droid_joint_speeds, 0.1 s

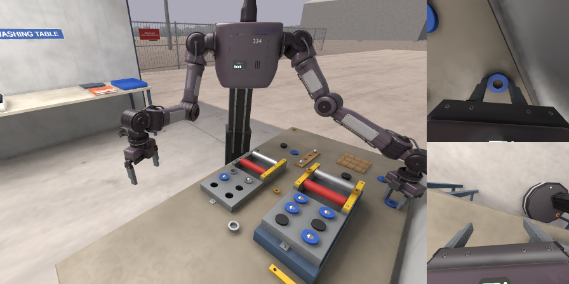R joints 14 8 17 91 13 -107 81, 490 -393 166, 0 0 -100, -93 38 0, 110. L joints 29 24 39 36 2 -73 57, 457 598 13, 0 0 -100, 97 24 0, 46. Torso joints 915. Base. Camera 1076 -111 619, -88 -4 -48, -4 100 0

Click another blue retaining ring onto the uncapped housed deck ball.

[0.00, 0.00, 0.01, 0.00, 0.00, 0.00, 0.00, 0.00, -0.26, -0.22, 0.06, 0.82, 0.06, -0.49, -0.01, 0.67, 0.000, 0.000, 0.000, 0.00]
